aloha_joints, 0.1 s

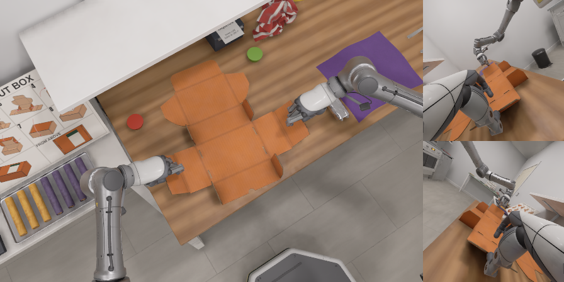R joints 34 59 -29 104 110 -62 -51, 597 -224 77, 5 33 -94, 13 93 34, 22, tips 15 24 122, 17 78 123, 7 47 80, -11 44 71. L joints 50 46 -34 79 115 -81 -68, 657 191 76, -5 -33 -94, 13 93 -34, 21, tips 16 -25 122, 17 -77 124, 7 -47 80, -11 -43 71. Torso joints 718. Base. Camera 362 193 1136, 29 -14 -95, -53 -85 -3
[0.867, 0.802, -0.590, 1.371, 2.011, -1.406, -1.195, 0.20, 0.016, -0.025, 0.122, 0.017, -0.077, 0.124, 0.007, -0.047, 0.080, -0.011, -0.043, 0.071, 0.599, 1.022, -0.504, 1.813, 1.920, -1.078, -0.892, 0.21, 0.015, 0.024, 0.122, 0.017, 0.078, 0.123, 0.007, 0.047, 0.080, -0.011, 0.044, 0.071, 0.718, 0.000, 0.000, 0.000]

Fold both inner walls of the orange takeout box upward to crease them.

[0.867, 0.800, -0.590, 1.369, 2.012, -1.406, -1.196, 0.18, 0.016, -0.028, 0.121, 0.017, -0.077, 0.124, 0.007, -0.047, 0.080, -0.011, -0.043, 0.071, 0.599, 1.019, -0.504, 1.811, 1.921, -1.077, -0.893, 0.17, 0.016, 0.028, 0.122, 0.017, 0.078, 0.123, 0.007, 0.047, 0.080, -0.010, 0.044, 0.071, 0.718, 0.000, 0.000, 0.000]
